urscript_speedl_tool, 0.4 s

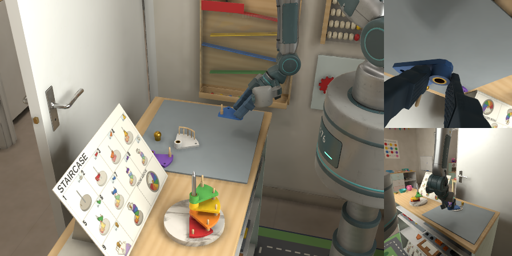R 157 910 1444, -63 78 -6, 7 -2 -100, 25. Base. Camera 1044, 0 56 83, 100 1 0

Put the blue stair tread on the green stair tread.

speedl(in_tool([-0.127, 0.230, 0.024, 0.36, 0.01, 0.43]), a=5)
rq_move(254)
set_base([0.000, 0.000, 0.000])
